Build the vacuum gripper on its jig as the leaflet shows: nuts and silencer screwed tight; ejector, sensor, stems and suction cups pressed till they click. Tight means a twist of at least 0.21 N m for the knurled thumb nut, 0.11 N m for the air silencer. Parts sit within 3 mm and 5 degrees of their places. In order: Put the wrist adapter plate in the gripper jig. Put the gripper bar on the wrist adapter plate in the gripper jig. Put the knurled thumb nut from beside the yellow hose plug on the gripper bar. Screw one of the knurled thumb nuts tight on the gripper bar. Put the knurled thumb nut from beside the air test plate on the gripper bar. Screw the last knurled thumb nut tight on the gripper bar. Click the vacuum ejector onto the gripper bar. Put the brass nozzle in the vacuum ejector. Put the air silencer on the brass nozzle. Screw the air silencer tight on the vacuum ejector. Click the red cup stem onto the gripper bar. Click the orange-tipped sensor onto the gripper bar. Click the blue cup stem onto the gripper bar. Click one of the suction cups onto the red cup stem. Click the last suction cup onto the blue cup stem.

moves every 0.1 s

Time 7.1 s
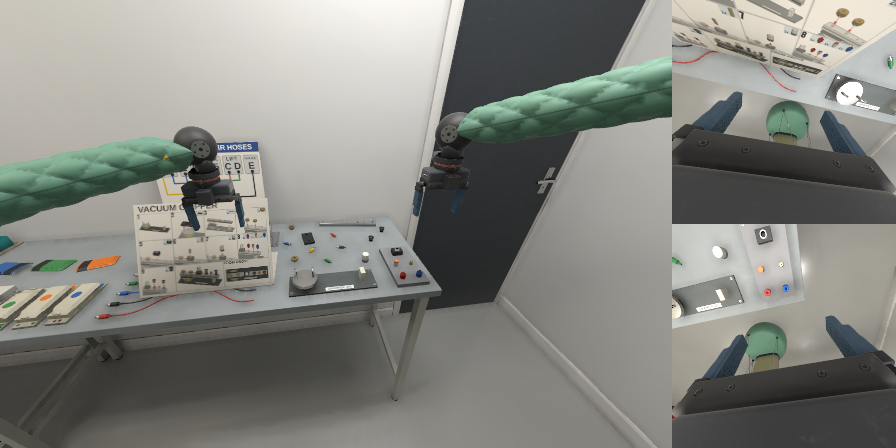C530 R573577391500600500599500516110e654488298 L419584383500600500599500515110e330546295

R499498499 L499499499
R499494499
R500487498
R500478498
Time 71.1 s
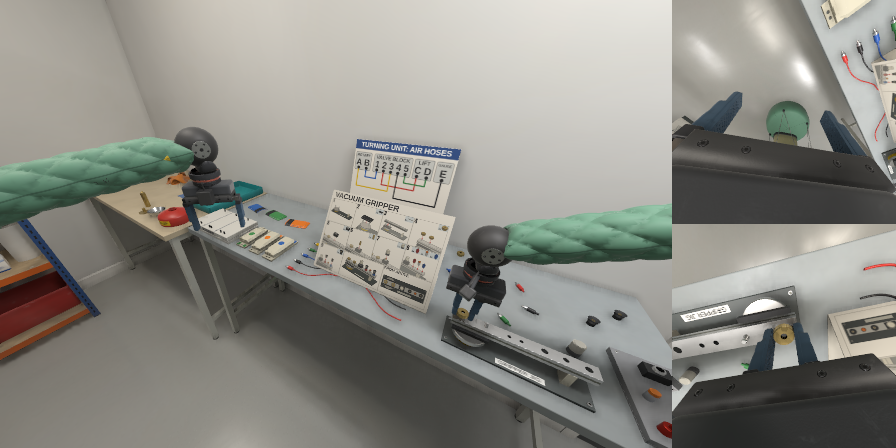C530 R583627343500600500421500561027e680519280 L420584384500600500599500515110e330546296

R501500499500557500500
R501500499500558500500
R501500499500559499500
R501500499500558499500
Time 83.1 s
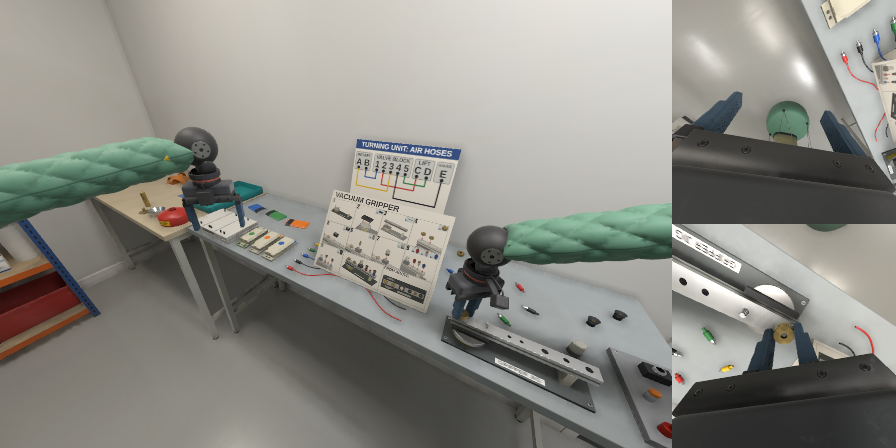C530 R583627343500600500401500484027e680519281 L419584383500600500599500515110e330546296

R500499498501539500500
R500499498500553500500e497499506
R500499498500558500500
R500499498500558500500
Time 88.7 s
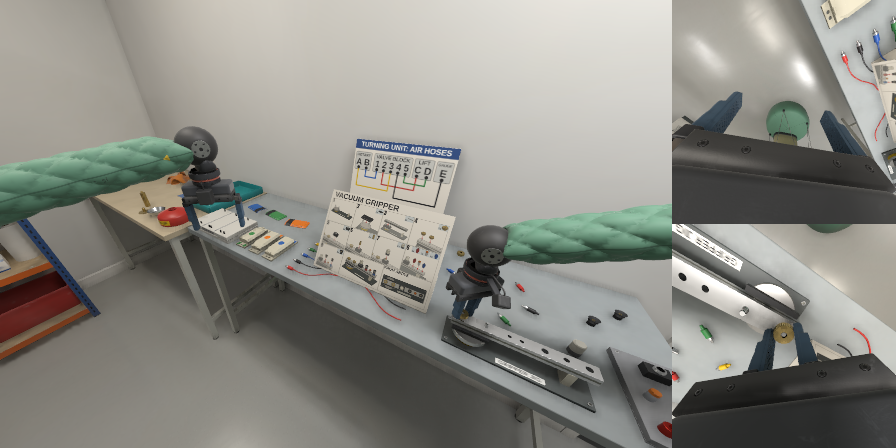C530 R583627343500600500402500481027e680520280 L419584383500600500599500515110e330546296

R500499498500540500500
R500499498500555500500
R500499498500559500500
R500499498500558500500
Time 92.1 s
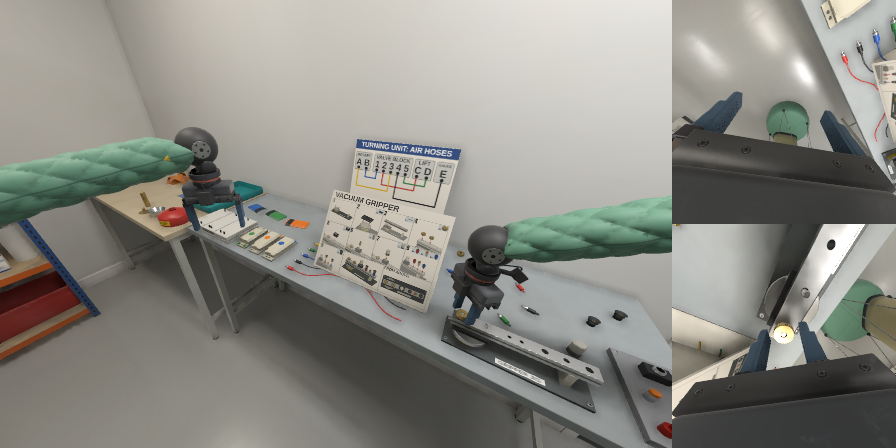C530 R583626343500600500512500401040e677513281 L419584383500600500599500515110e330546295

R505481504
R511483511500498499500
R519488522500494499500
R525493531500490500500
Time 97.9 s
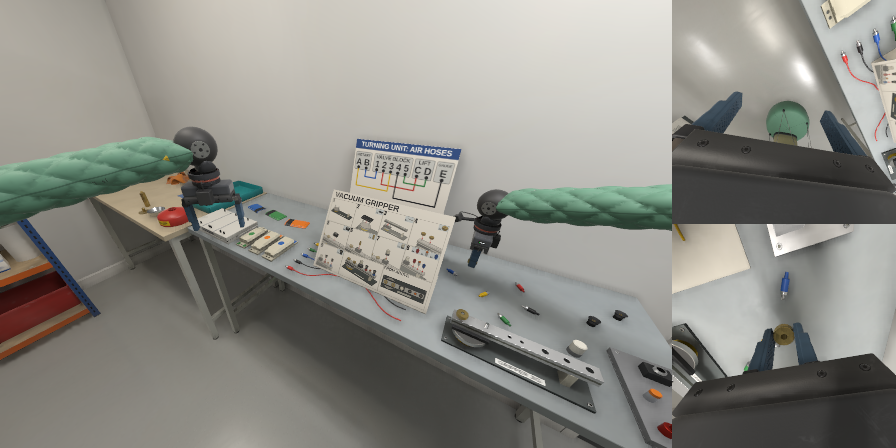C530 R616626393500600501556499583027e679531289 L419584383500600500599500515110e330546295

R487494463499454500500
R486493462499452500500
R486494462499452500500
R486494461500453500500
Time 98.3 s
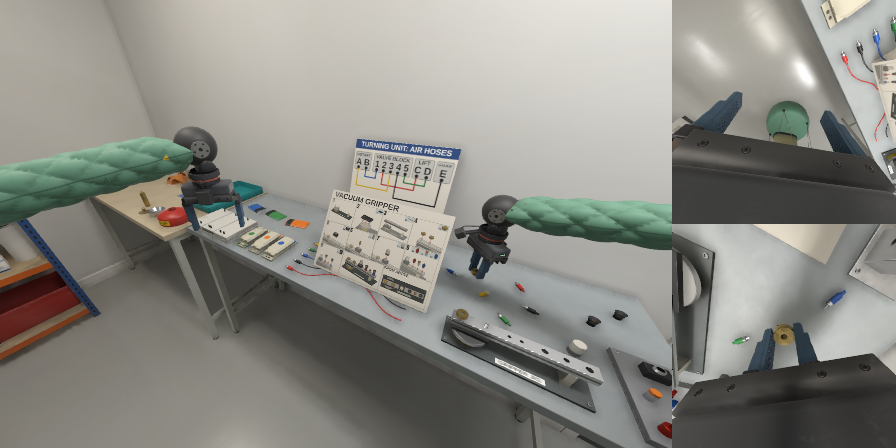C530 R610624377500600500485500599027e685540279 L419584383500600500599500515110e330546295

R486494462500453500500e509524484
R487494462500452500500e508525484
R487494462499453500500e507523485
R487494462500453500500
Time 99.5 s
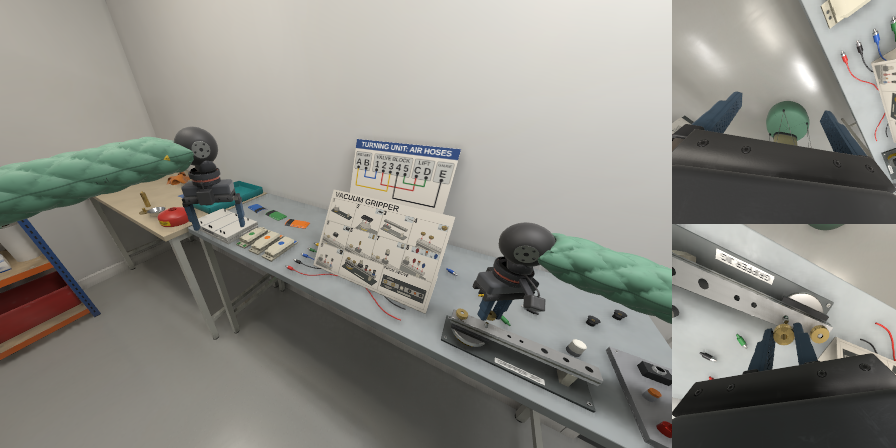C530 R596623338500600500400500493027e691580256 L419584384500600500599500515110e330546296

R496499491500496500500e501491502
R498500494e501489503
R499500496e501489504
Re500494504
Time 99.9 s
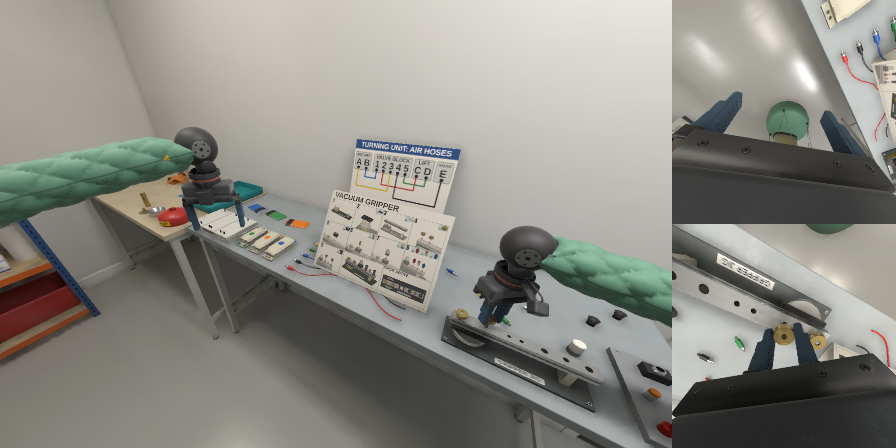C530 R595623336500600500401499489027e692580255 L419584384500600500599500515110e330546296

hold
hold
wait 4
R498499498
R498501498
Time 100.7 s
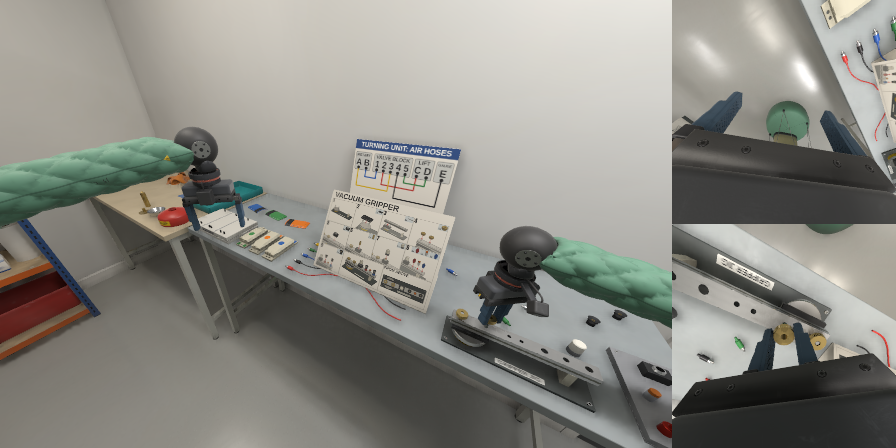C530 R595623336499600500401499489027e692581255 L419584384500600500599500515110e330546296

R499502499
R499502499
R499502498
R500503498
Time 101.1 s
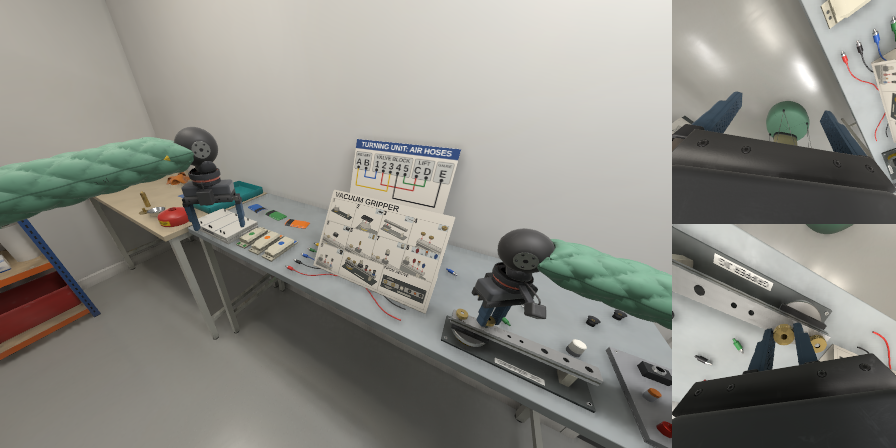C530 R595625336500600500401500489027e692580255 L419584384500600500599500515110e330546296

R500503498
R500503499
R499503499
R499502499
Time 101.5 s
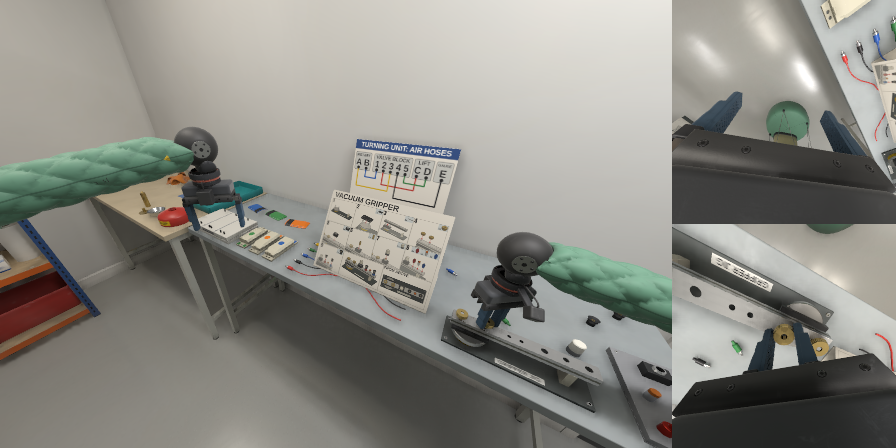C530 R595627336499600500401499489027e692581255 L419584384500600500599500515110e330546296

hold
hold
R499499498500523500500
R499499498500545500500
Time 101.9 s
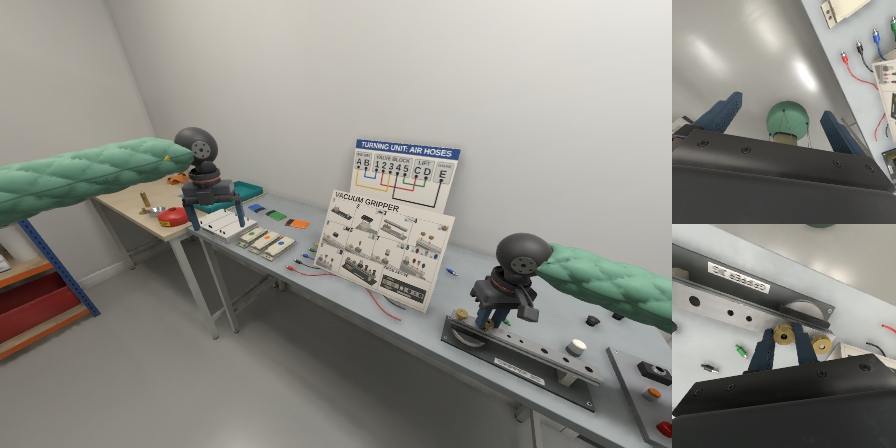C530 R595627336500600500400500510027e691581255 L419584384500600500599500515110e330546296

R499499498500556500500
R499499498500556500500e500491506
R499499498500557500500
R499499498500558500500
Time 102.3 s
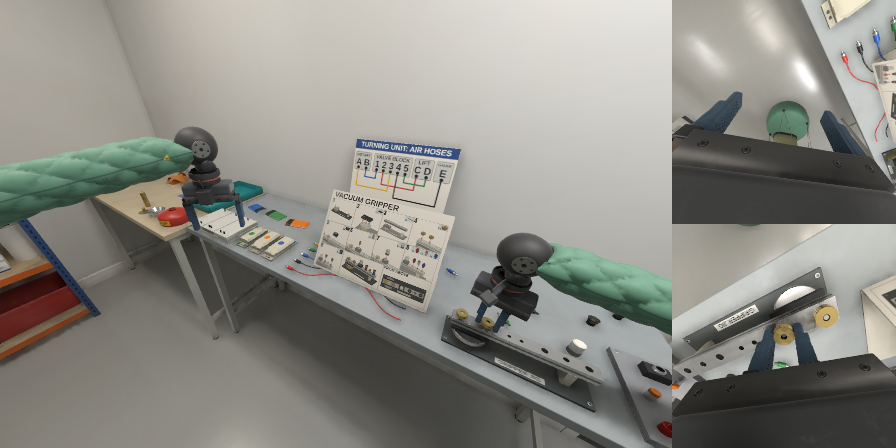C530 R595627336500600500437500578027e691582255 L419584384500600500599500515110e330546296

R499499498500558500500
R499499498500558500500e500488507
R499499498500558500500
R499499498500557500500
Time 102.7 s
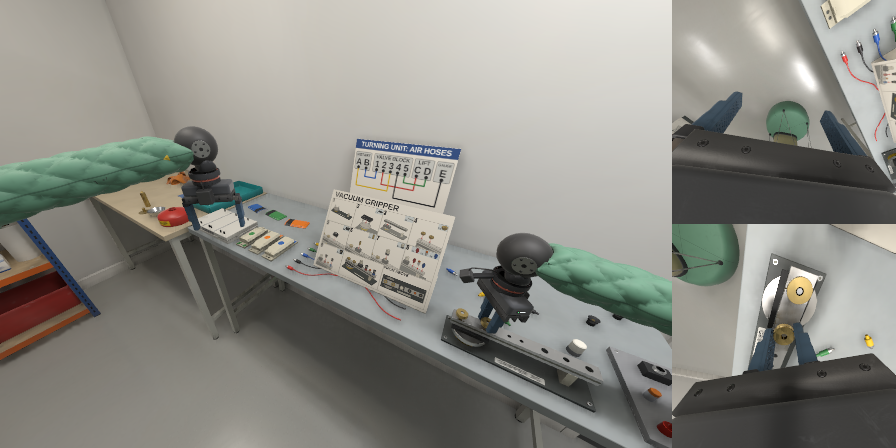C530 R595627336500600501514499599027e691582255 L419584384500600500599500515110e330546296

R499499498500556500500
R499499498500556500500
R499499498500556500500
R499499498500558500500e501489506
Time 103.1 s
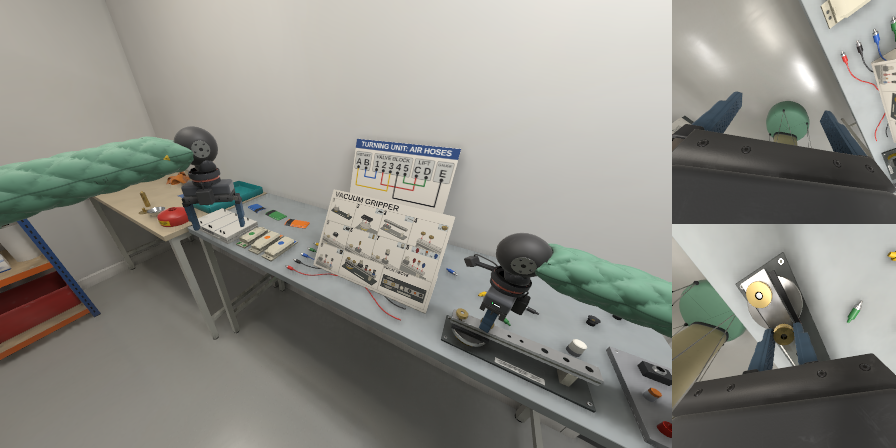C530 R595627336500600501574499567027e691584255 L419584384500600500599500515110e330546296

R499499498500557500500
R499499498500557500500
R499499498500556500500
R499499498500556500500
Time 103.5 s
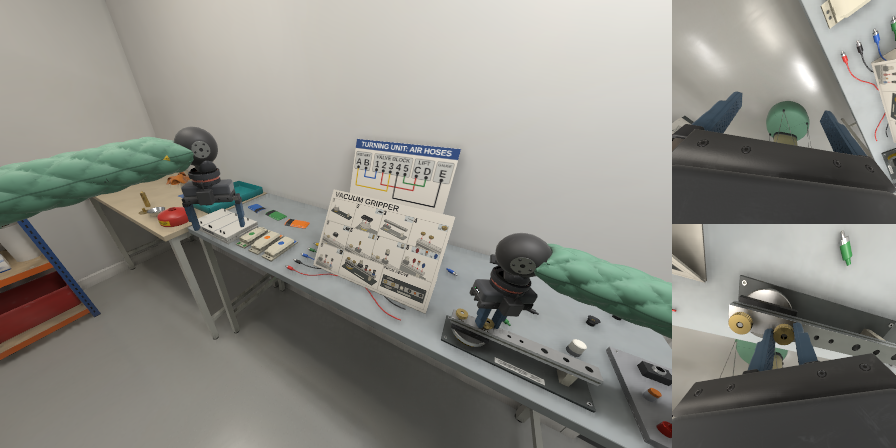C530 R595627336501600500598499482027e691584255 L419584384500600500599500515110e330546296

R499499498500557500500e501492505
R499499498500556500500
R499499498500557500500
R499499498500556500500e500492506
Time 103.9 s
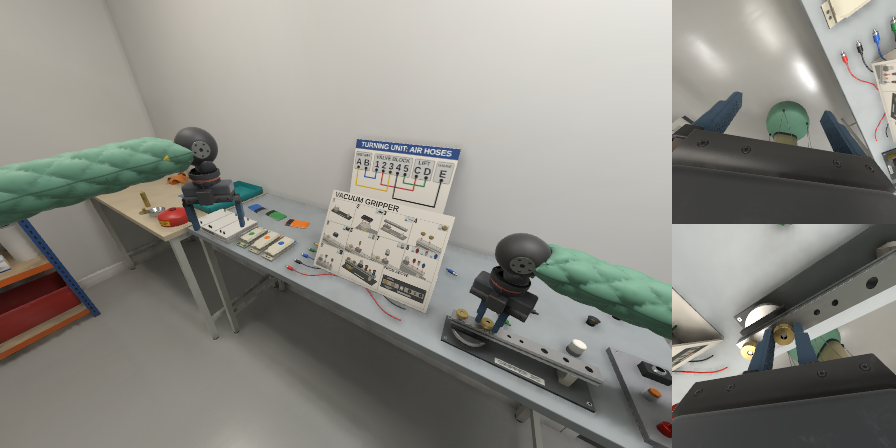C530 R595627336501600500564499423027e691586255 L419584384500600500599500515110e330546296

R499499498500557500500
R499499498500556500500
R499499498500555500500e500495505
R499499499500539500500
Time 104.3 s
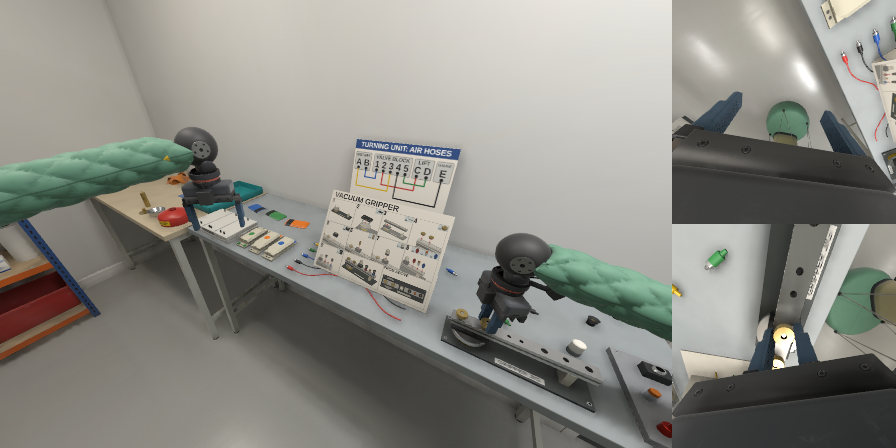C530 R595627336500600499481500402027e690588255 L419584384500600500599500515110e330546296

R499499499500518500500
hold
hold
R500498499
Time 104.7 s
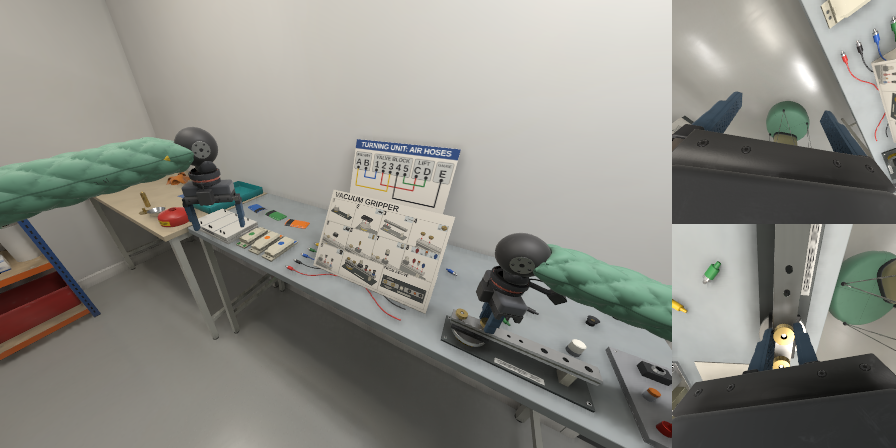C530 R595627336500600499474500403027e690588255 L419584384500600500599500515110e330546296

R500498499500500500500
hold
hold
R500498498
hold
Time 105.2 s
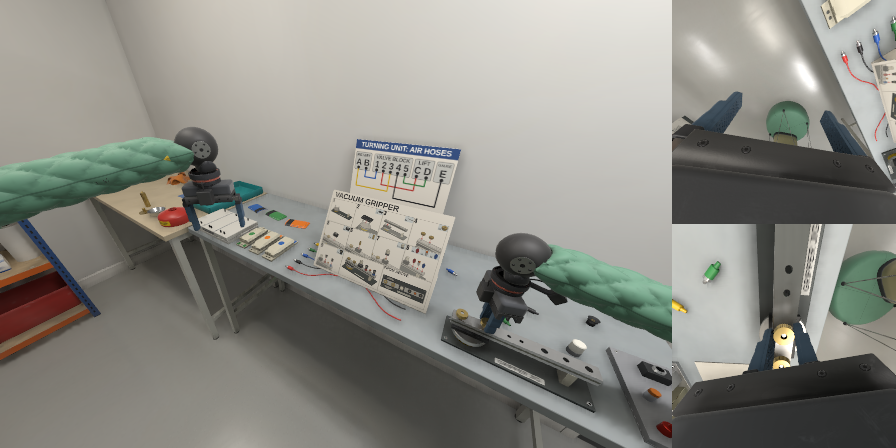C530 R595627336500600500474500404027e690588255 L419584384500600500599500515110e330546296

hold
hold
hold
R499499499500499500510
R499499499500494500509
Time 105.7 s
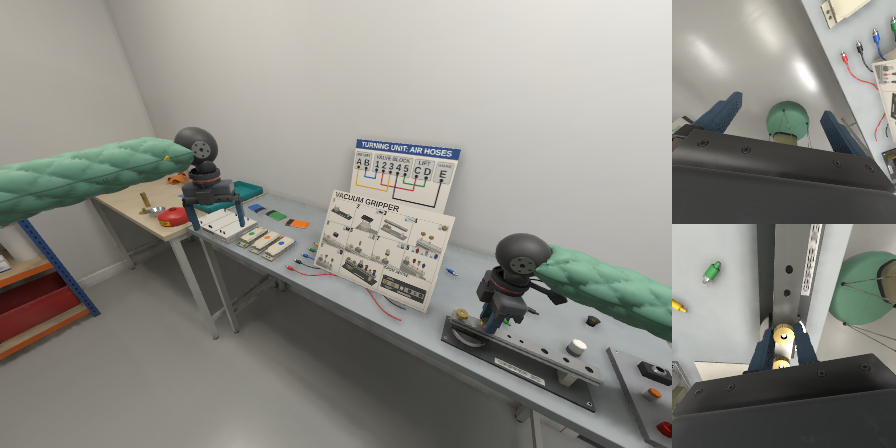C530 R595627336500600500475500403027e690588255 L419584384500600500599500515110e330546296

R499499499500476500500
R499499498500456500500
R499499498500445500500
R500498498500442500500e502487504
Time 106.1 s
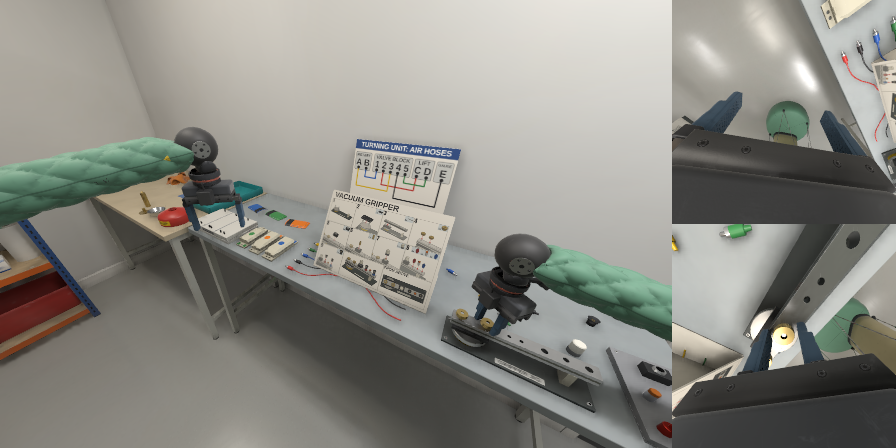C530 R595628336501600500536499407036e690587255 L419584384500600500599500515110e330546296

R500498499500443500500
R500498499500443500500
R500499499500442500500e502486505
R500498498500442500500
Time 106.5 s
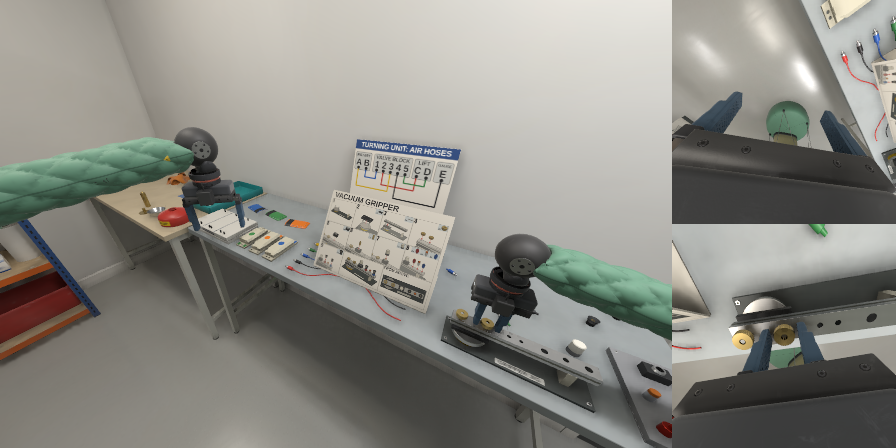C530 R595628336500600500592500462036e691586255 L419584384500600500599500515110e330546296

R500498498500442500500
R500498498500443500500e502486504
R500499498500443500500
R499498498500442500500
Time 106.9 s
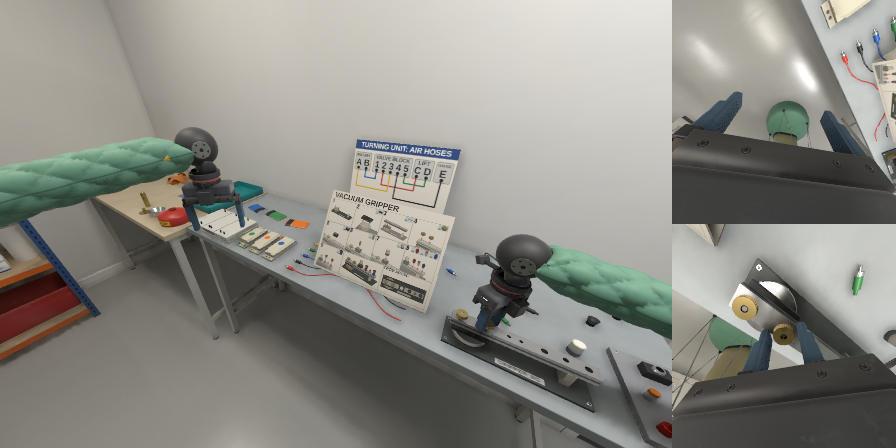C530 R595628336500600500591500541036e691584255 L419584384500600500599500515110e330546296

R499498499500443500500
R500498499500442500500
R500498499500444500500
R500498498500443500500e501485506
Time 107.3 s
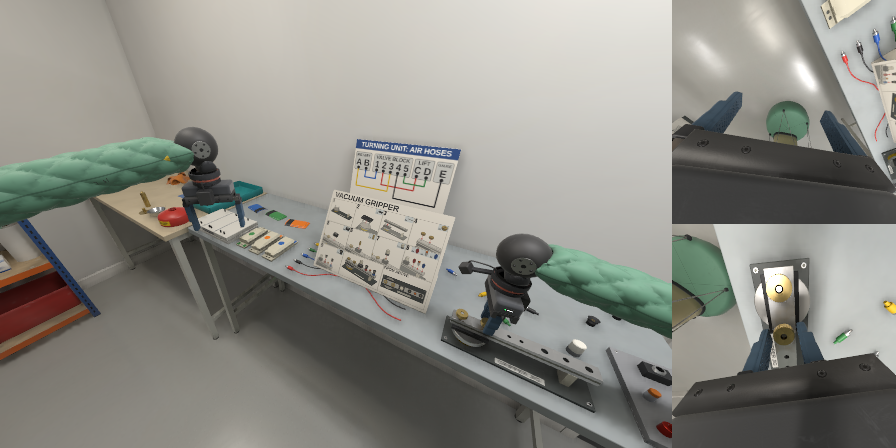C530 R595628336500600500542500591036e691584255 L419584384500600500599500515110e330546296

R499498498500443500500
R499499498500443500500
R500498499501442500500
R500498499501442500500
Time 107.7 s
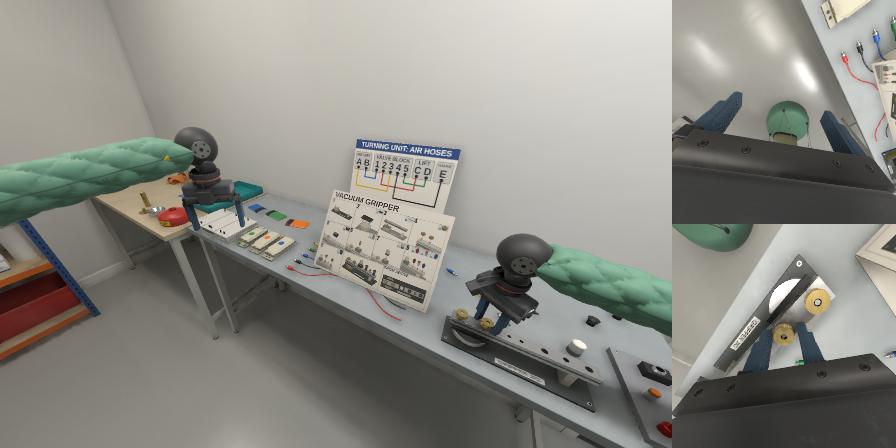C530 R595627336500600500454500589036e691583255 L419584384500600500599500515110e330546296

R500498498500442500500
R499498498500442500500e501484507
R499498498500443500500
R500498499500443500464
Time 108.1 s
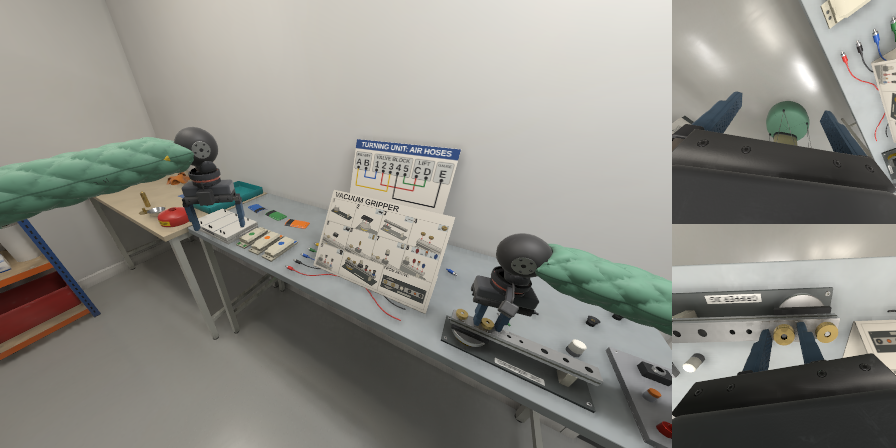C530 R595628336500600500403500526036e691582255 L419584384500600500599500515110e330546296

R500499499500459500500
hold
R500499498501513500500
R500499498501539500500e500492504
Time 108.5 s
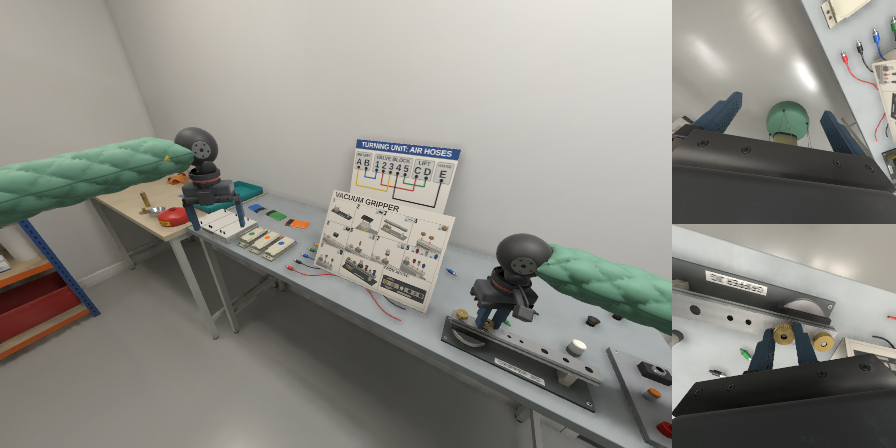C530 R595627336500600500401500517027e691582255 L419584384500600500599500515110e330546296

R500499498500554500500
R500499498500557500500
R500499498500557500500
R500499498500558500500
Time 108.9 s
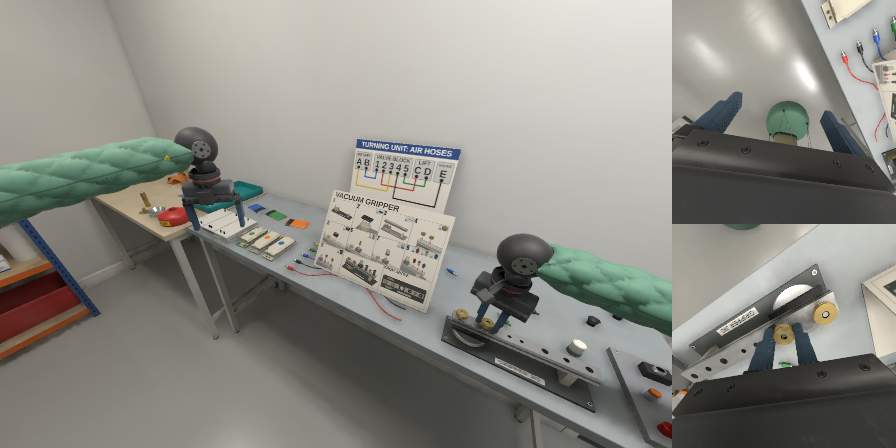C530 R595627336500600500435500576027e691583254 L419584384500600500599500515110e330546296

R500499498500558500500
R500499498500558500500e501488506
R500499498500557500500
R500499498500558500500
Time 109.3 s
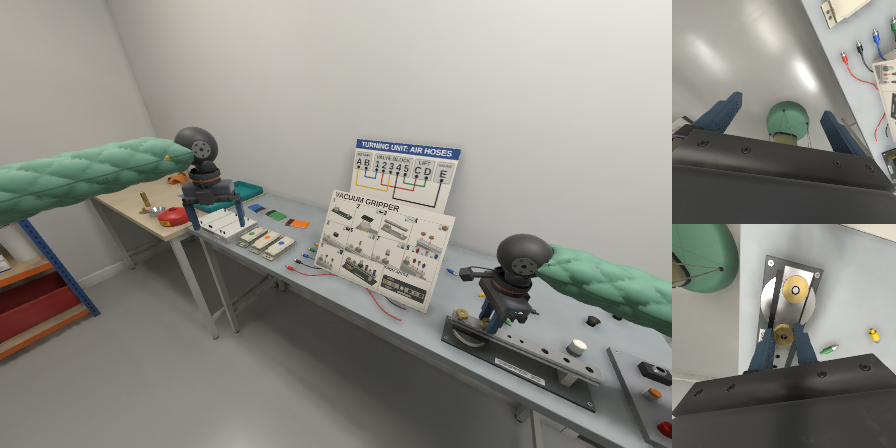C530 R595627336500600500521500598027e691583254 L419584384500600500599500515110e330546296

R500499498500557500500
R500499498500558500500
R500499498500558500500
R500499498500559500500e500489507
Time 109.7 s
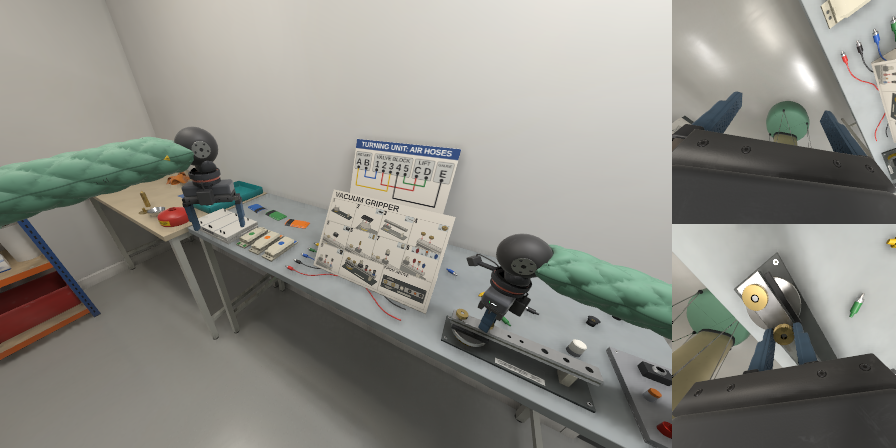C530 R595628336500600500586500551027e691585254 L419584384500600500599500515110e330546296

R500499498500558500500
R500499498500558500500
R500499498500558500500
R500499498500558500500e500493506
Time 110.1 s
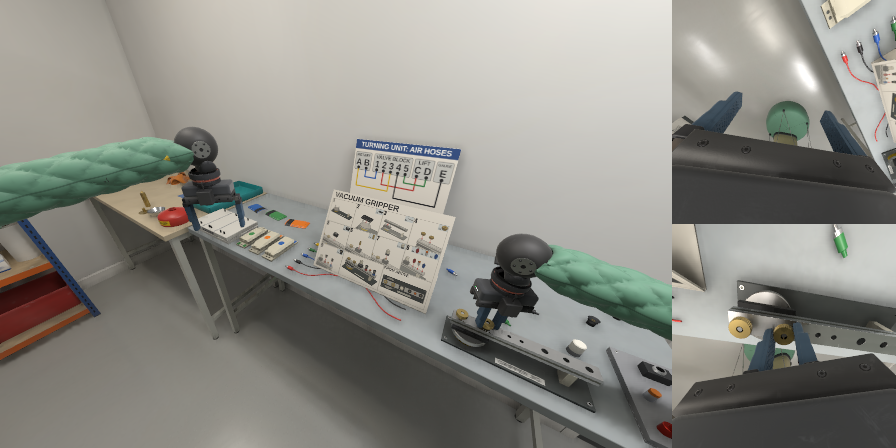C530 R595628336500600500596500472027e691586255 L419584384500600500599500515110e330546296

R500499498500558500500
R500499498500557500500
R500499498500557500500e501493505
R500499498500558500500
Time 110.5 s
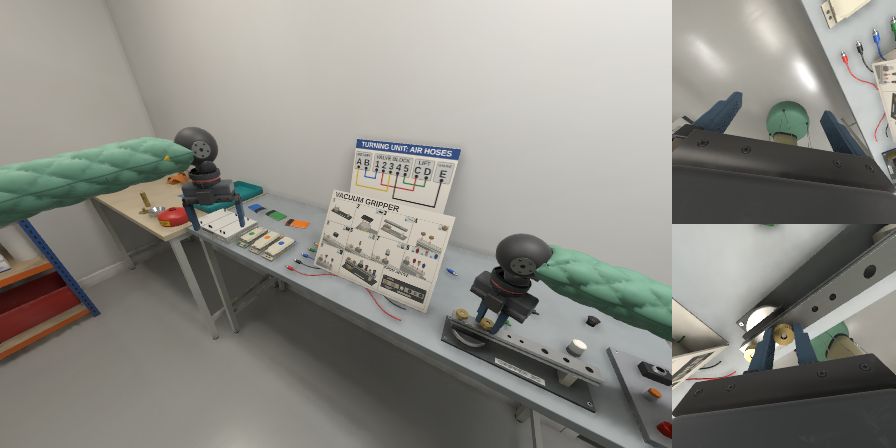C530 R595627336500600500545500411026e691587255 L419584384500600500599500515110e330546296

R500499498500558500500
R500499498500557500500
R500499498500544500500e500493505
R500499498500521500500
